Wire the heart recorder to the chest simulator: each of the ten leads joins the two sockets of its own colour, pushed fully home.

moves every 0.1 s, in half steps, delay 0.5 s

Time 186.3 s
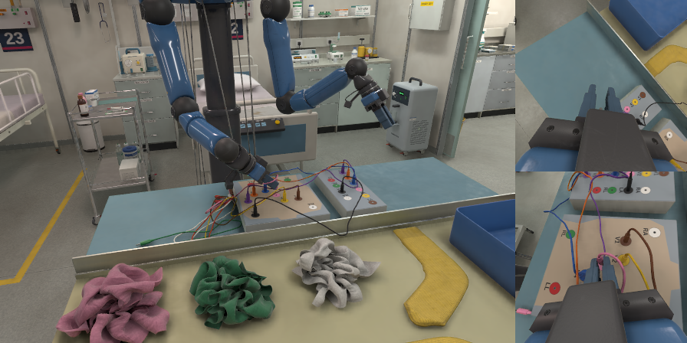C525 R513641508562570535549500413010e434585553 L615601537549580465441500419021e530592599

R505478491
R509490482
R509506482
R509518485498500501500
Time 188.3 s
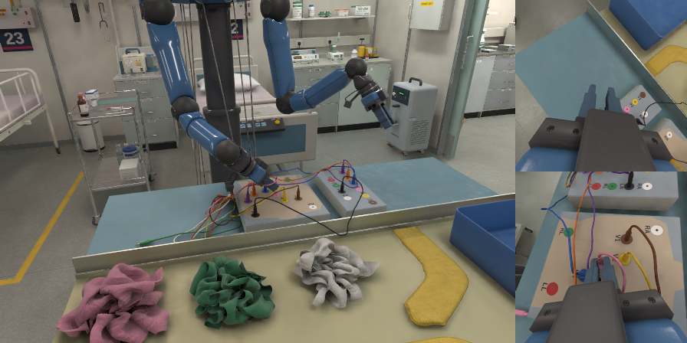C525 R513643508561571535549500413010e434585553 L615601537549580465441500419021e530592599

R499502498
R499510498
R500514500
R500514500
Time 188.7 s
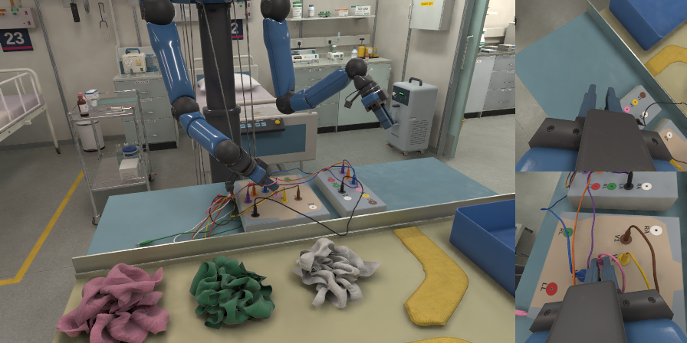C525 R513643508561571535549500413010e434585553 L615601537549580465441501419021e530592599

hold
hold
hold
hold
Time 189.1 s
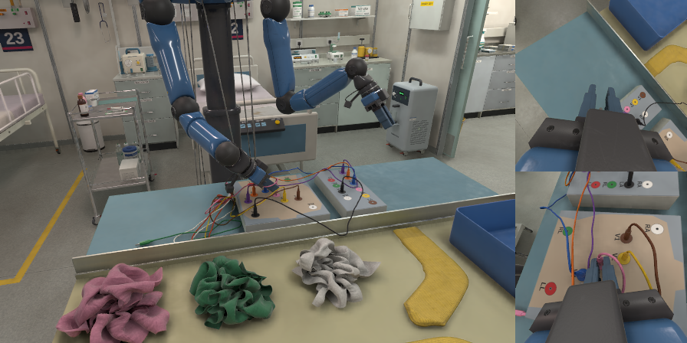C525 R513644508561571535549500413010e434584553 L615601537549580465441500419021e530592599

R498512501
R498520501500500503500
R497520503501500504500
R497520503499500506500
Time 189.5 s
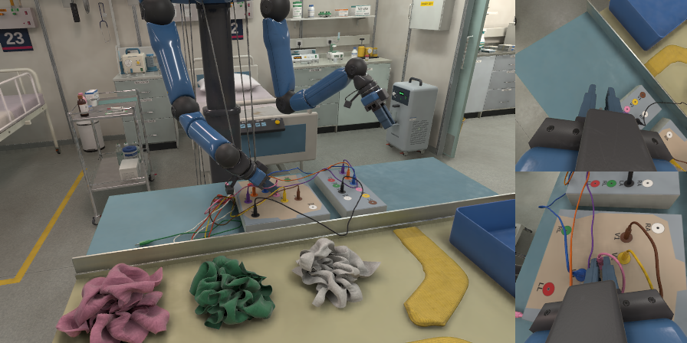C525 R513645508562571535549500413010e434584552 L615601537549580465441500419021e530592599

R498522504
R498524504
R497518503499500506500
hold
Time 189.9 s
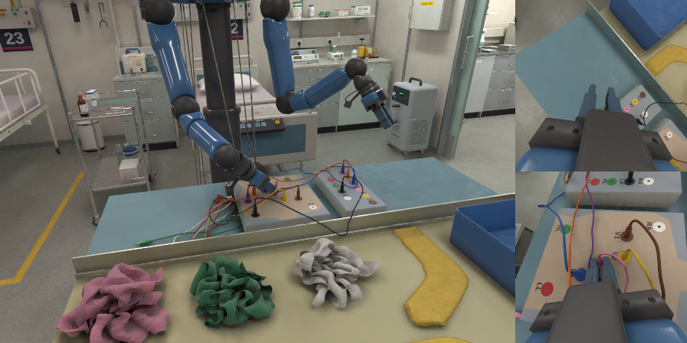C525 R513646508562570535550500413010e435584552 L615601537549580465441500419021e530592599

hold
R497520503
R495524504501500507500
hold
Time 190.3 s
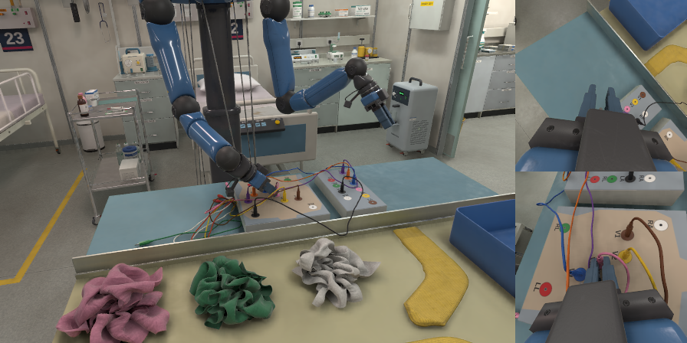C525 R513647508561571535550500413010e435584551 L615601537549580465441500419021e530592599

hold
hold
R497516503499500506500
R498508501498500504500
R498502501498500501500
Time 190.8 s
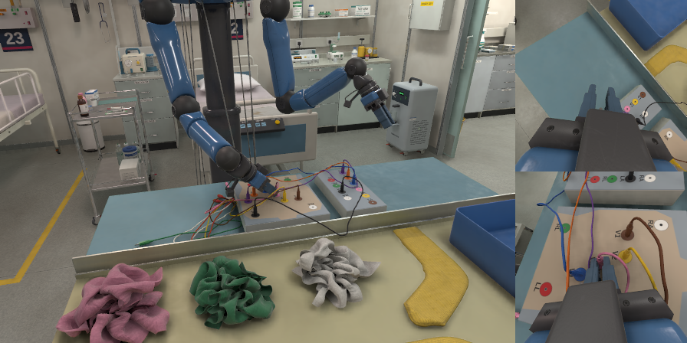C525 R513648508561571536550501413010e435583551 L615600537549580465441500419021e530592599

R500498500
R500496500500500500500
hold
hold
R500498500500500500511
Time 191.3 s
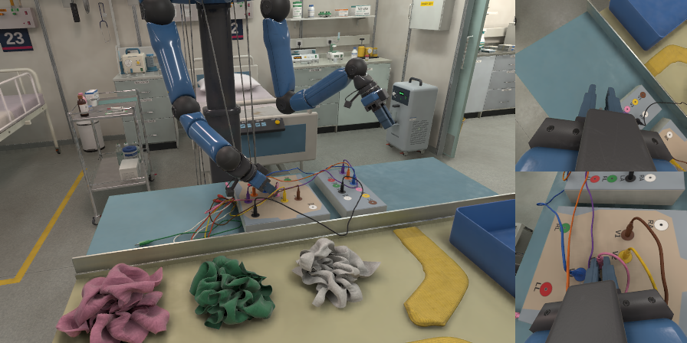C525 R513648508561571535550501413010e435584551 L615601537549580465441500419021e530592599

L496498501501500502519
R500500500 L476494496504504507500
R497500500 L453488490506508513500
R488498494 L432488486510510518500
R478492489 L415494484511512520500
R478472489500504500500 L404498480510510518500
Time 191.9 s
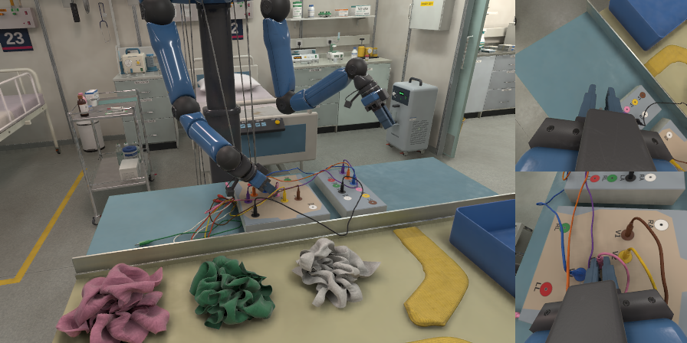C525 R513647508560571535550501413010e435584552 L615601537549580465441501419021e530592599

R481452492500510500500 L395500479510510518500
R477438493500516500500 L393502479507510515500
R470430491503524500500 L394504478500510510500
R463430489503530500500 L396506477495510507500
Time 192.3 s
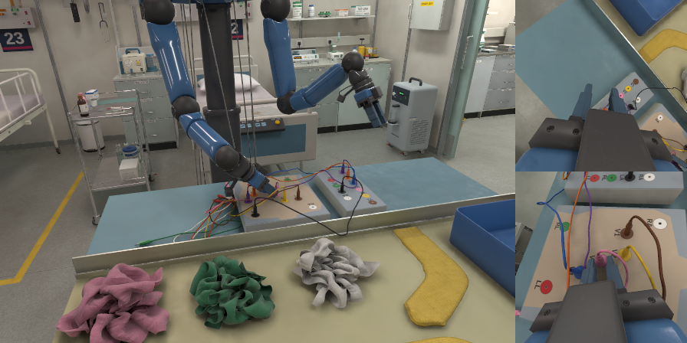C525 R512647507561571535550501413021e435584551 L606599535540585467437499422033e531592597

R457434489501534502500 L397508475492510506500
R450438486503536503500 L397510475489510509500
R446442487504536502500 L394512475492512512500
R442448486503536500500 L394514475494512515500
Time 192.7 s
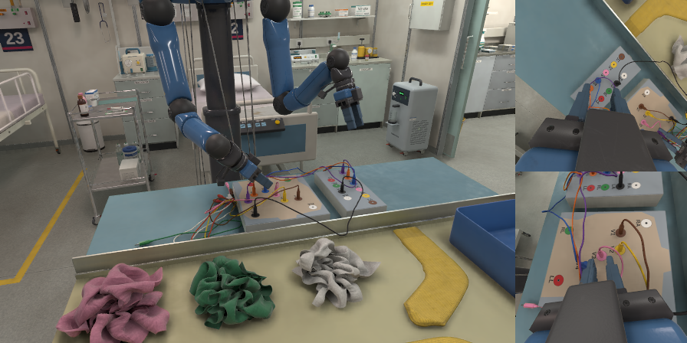C525 R506636505564571529541501409021e430587556 L581599529525592470431495428040e527592597

R439452485501536502500 L394518475497510518500
R436454485501536502500 L396520477499510521500
R433456485501536502500 L394522478502510522500
R431460484503534503500 L394526478508510522500
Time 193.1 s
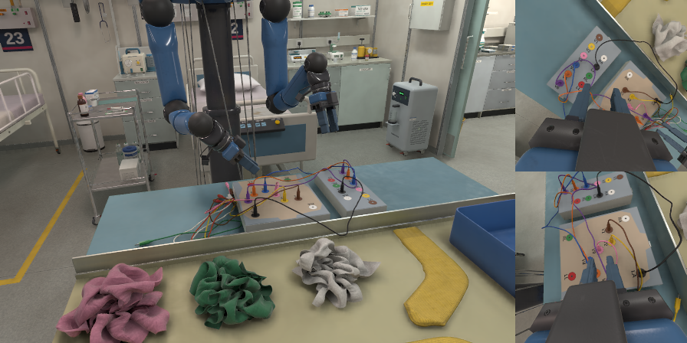C525 R496621502568572513515503401021e423590565 L558600524518591463426487434040e520593604

R429462486503534503500 L394528481512510524500
R428466484501536502500 L397528481517510525500
R425470484501536502500 L398532483522510524500
R423472485501536502500 L398534485525510521500
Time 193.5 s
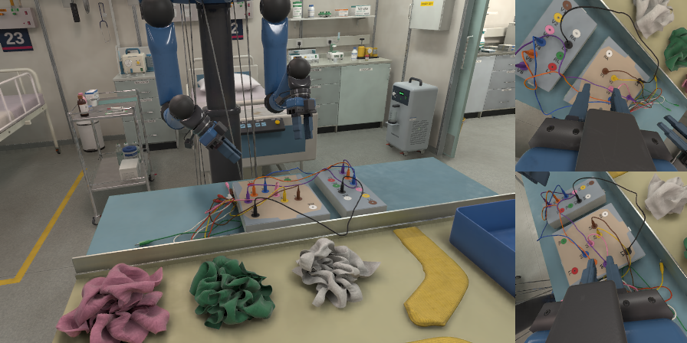C525 R482610499568573494487504401021e417592573 L535604519503592461424477440040e518593608

R422474484503536503500 L399536487528512518500
R421478485503536503500 L402538487531512516500
R419482486501536502500 L406540489533512512500
R419484486501536502500 L410542491533512509500
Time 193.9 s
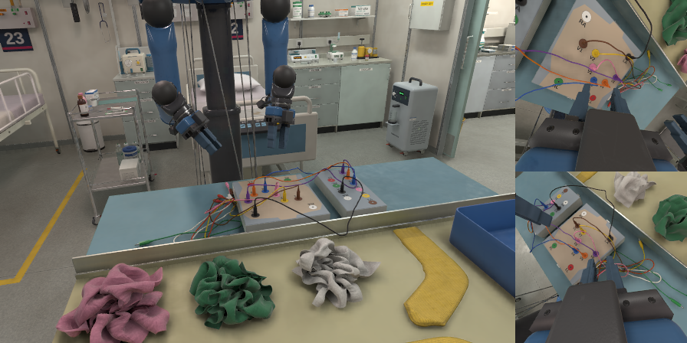C525 R465602495563574477461505408021e414593579 L512611515485595472424470442040e519593603

R417484487503536503500 L413544491535512508500
R416488489503534503500 L422544494535514505500
R415492487501534502500 L434542495535514502500
R416494486501536502500 L441540497534514501500
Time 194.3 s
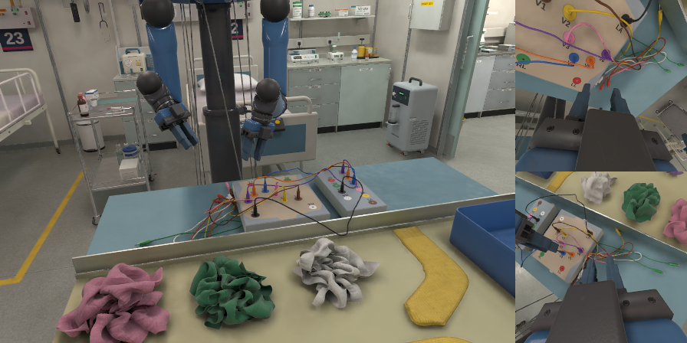C525 R448596492553575462437505423021e413593583 L490619512471596495422474443040e517591591

R417494487503536503500 L446538497533514499500
R420496490501534504500 L450540499527512501500
R423498491500532503500 L453542500521510504500
R428500491501530502500 L467538501517508505500
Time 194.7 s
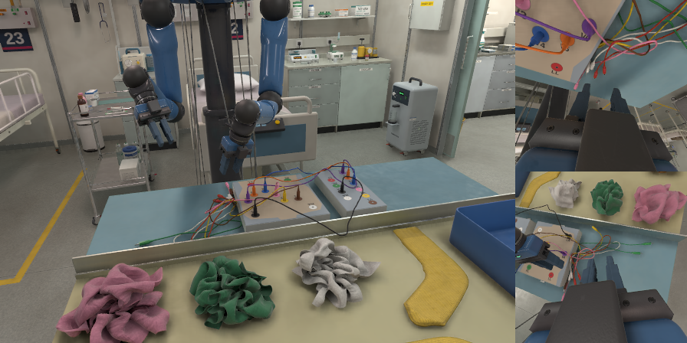C525 R429593489540577450418506443021e413593584 L472629510469592523417486445040e511587575

R435502493501528502500 L481532502514506504500
R440502492501526502500 L491526508514504504500
R431504492503530503500 L497514505510502502500
R420508490503534503500
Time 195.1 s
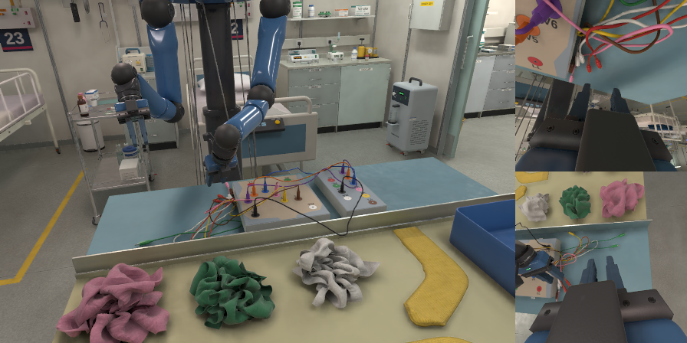C525 R413592487526578443407505464021e413593584 L461637510472585545413497451040e503577559

R416510491501536502500 L501502502
R414510493501536502500
R415512494501536504500
R415516494503536503500
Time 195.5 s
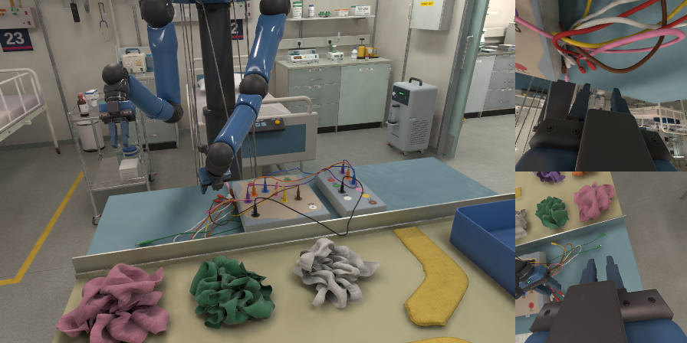C525 R398593485513578439401504485021e412593582 L456644510472577557410500456040e497566546

R417518493503536503500
R418518495503536503500
R431516494500532503500
R449514498500528503500
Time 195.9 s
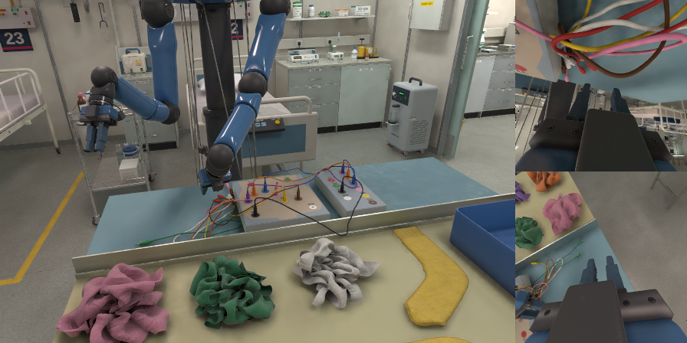C525 R379595483496579439401503511021e410593578 L456645511472576558410500456040e496563544

R474508500501516502500
R493500501
hold
hold
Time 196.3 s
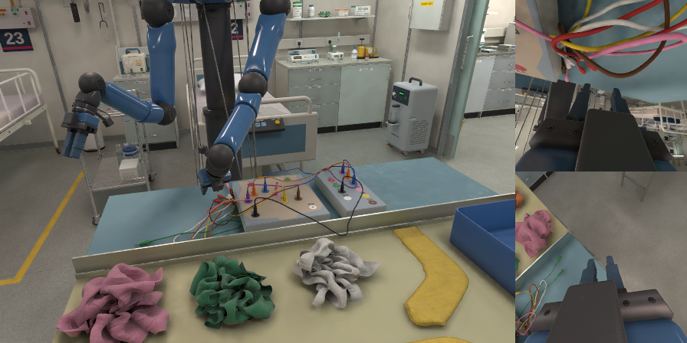C525 R358599481476580445409501541021e407592574 L456645511472576558410500456040e496563544

hold
hold
L512502511
L523506522
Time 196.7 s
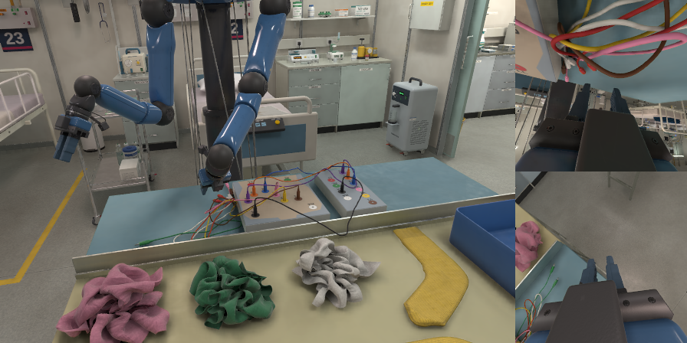C525 R353601481470580448413500550021e406592572 L456645511472576558410500456040e496564544

L528510528
L528512528
L527516527500502500500
L523518522
L513512513
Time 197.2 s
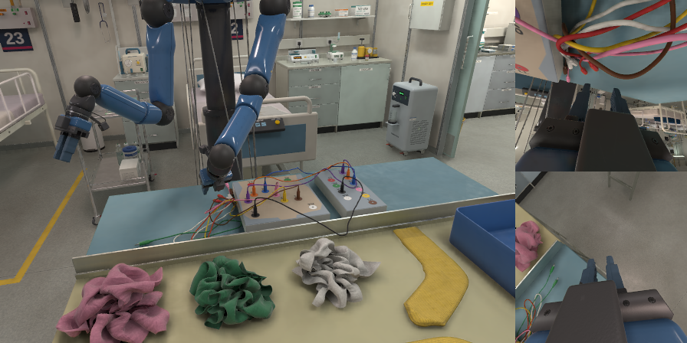C525 R353601481470580448413500550021e406592572 L458645512472576558410500456040e497566546

L504504505
hold
hold
L498504504491496495478
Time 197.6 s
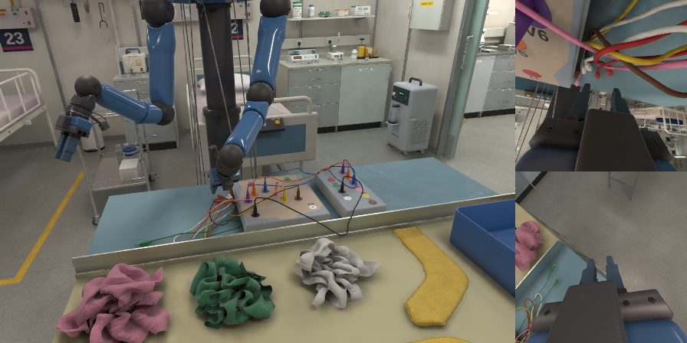C525 R353601481470580448413500550021e406592572 L464648518472577558410500456040e502575555

L496508508482492491500
L494510515481492490500
L492510519481492490500
L492514522482492491500
L492518519482492491500
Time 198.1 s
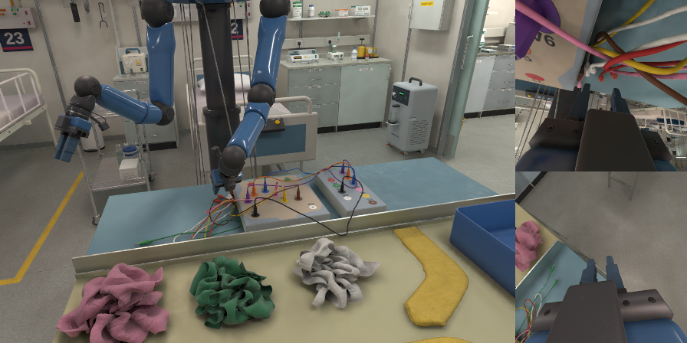C525 R353601481470580448413500550021e406592572 L465649519472576558410500457040e503576556

L494522512485492491500
L495526507489494493500
L498522504
L500514500497500500500
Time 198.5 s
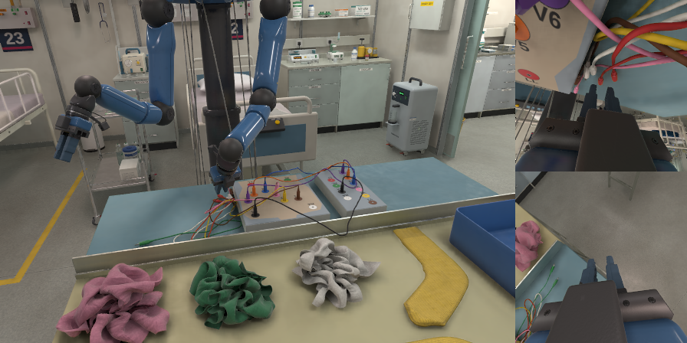C525 R353601481470580448413500550021e406592572 L464651521475585547412501452018e505583569

L502508499
hold
hold
L500498500500500500482
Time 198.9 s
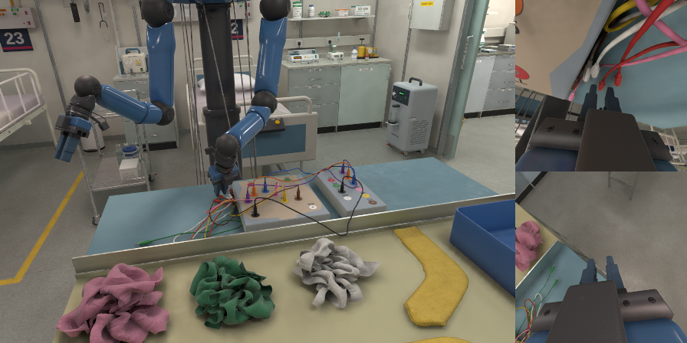C525 R353601481470580448413500550021e406592572 L462656525479592534416500446018e506587577

hold
hold
hold
hold
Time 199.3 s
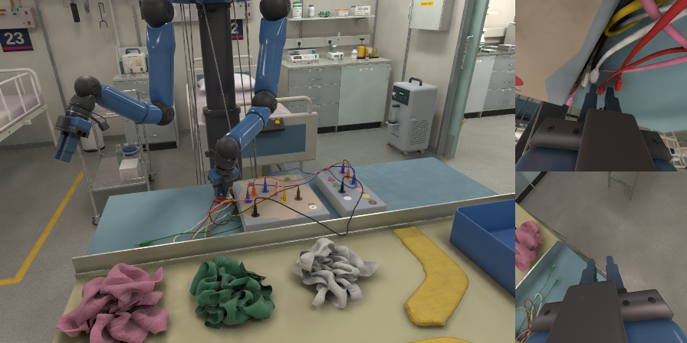C525 R353601481470580448413500550021e406592572 L462659525479592533416500446018e506587577

hold
L501482502497500500500
L501464502493502498500
L504450499486506499500
L506438498479508496500
L511434501473512496500
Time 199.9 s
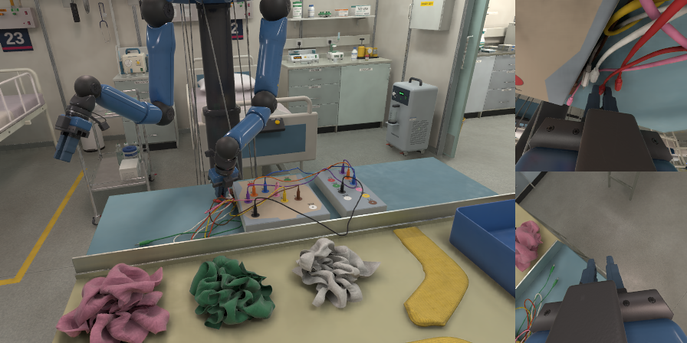C525 R353601481470580448413500550021e406592572 L462658525479592533416500446010e506587577

L516434500468514495500
L518434500468514495500
L520436502468514495500
L523438502467514494500
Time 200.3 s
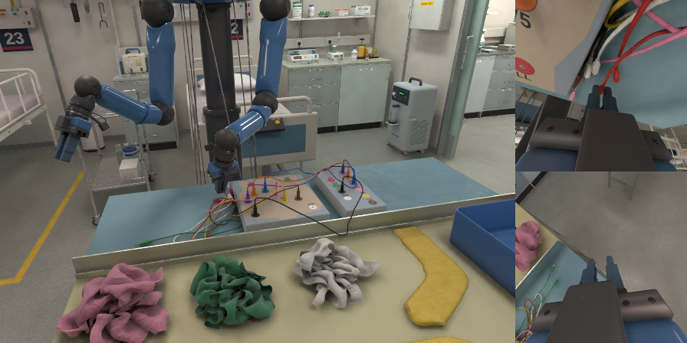C525 R353601481470580448413500550021e406592572 L463651525480594527415497448010e507588581

L527438504468516493500
L532440507468516493500
L537444511468516493500
L545452515468516493500
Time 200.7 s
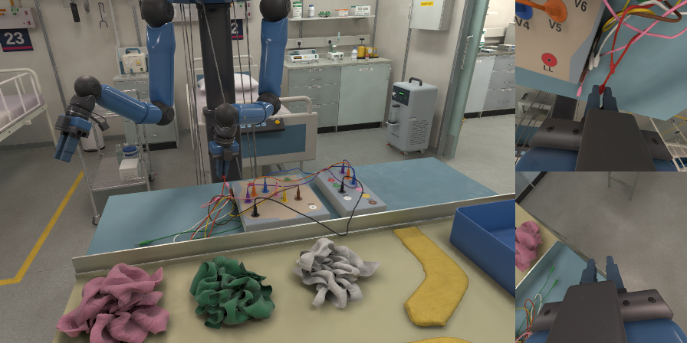C525 R353601481470580448413500550021e406592572 L466637525485599507410489458010e511591591

L551462515469516494500
L555482517469516494500
L555502520468516493500
L547526516468518493500
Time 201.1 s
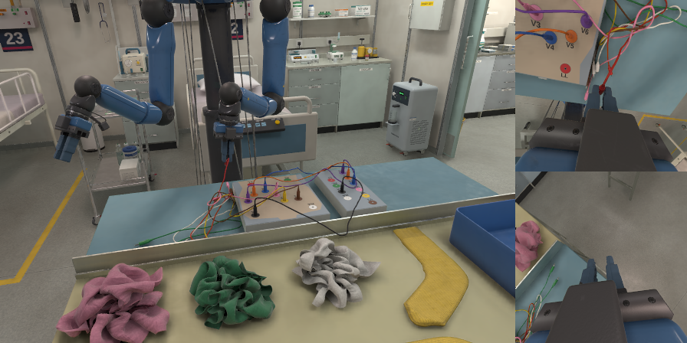C525 R353601481470580448413500550021e406592572 L472623526489598483405485472010e515593601

L534546511468518493500
L522560505468516493500
L510564500468518493500
L503564497468518493500
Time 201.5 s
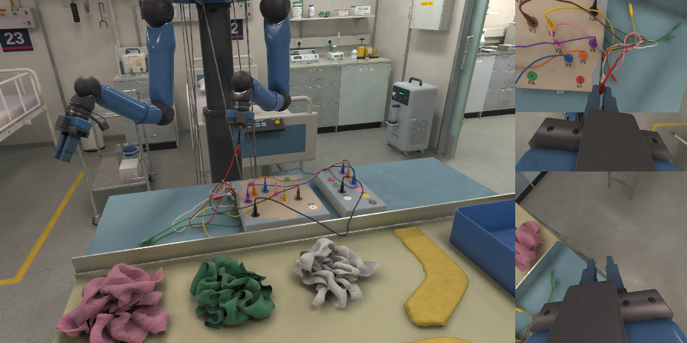C525 R353601481470580448413500550021e406592572 L483615529490592461402485489010e524592616

L500562497468518493500
L500554497475514495500
L499542498483510495500
L498524501
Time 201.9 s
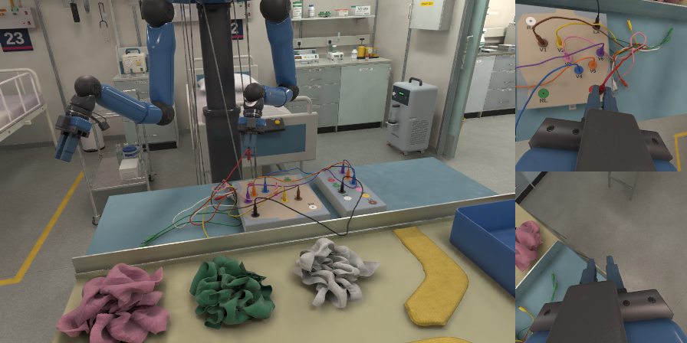C525 R353601481470580448413500550021e406592572 L491624531489581442401490505010e533587636

L498508501497502500500
hold
hold
hold
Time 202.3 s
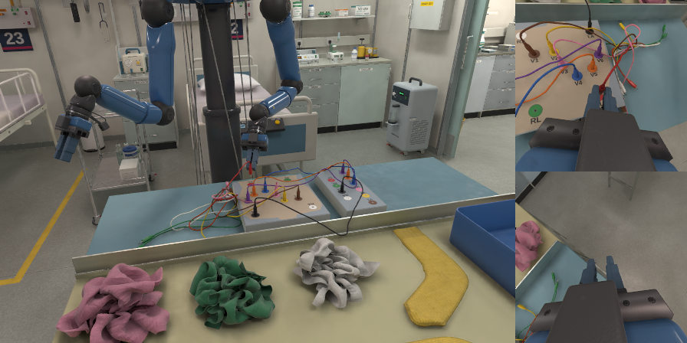C525 R353601481470580448413500550021e406592572 L492637531485566427402498519010e538583643

L499508498
L499516498
L500516500
L500514500501500502500
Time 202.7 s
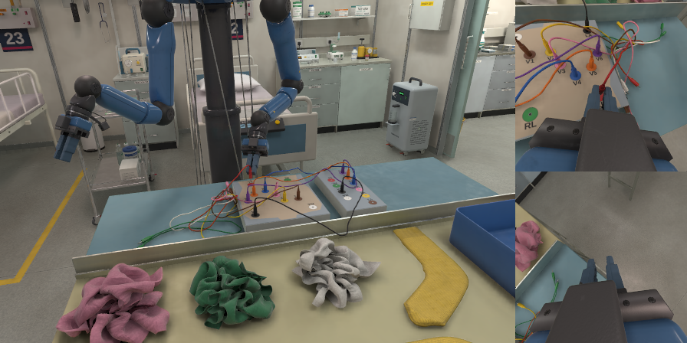C525 R353601481470580448413500550021e406592572 L491640531484564425402500522010e538583643

L500514500
L500514500
L501514502502500499500
hold
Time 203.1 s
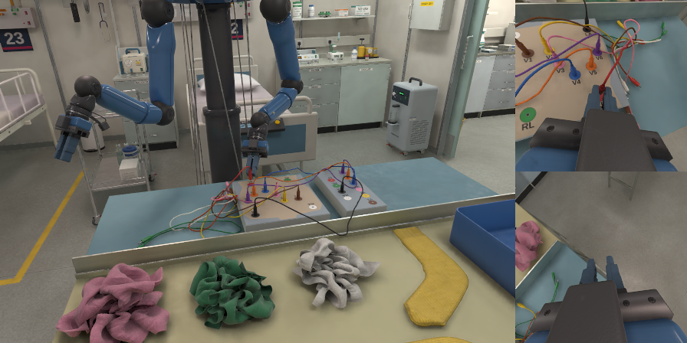C525 R353601481470580448413500550021e406592572 L491641530484564425402500521010e538584642

hold
L500510500503500500500
L501518502504500499500
L501518502
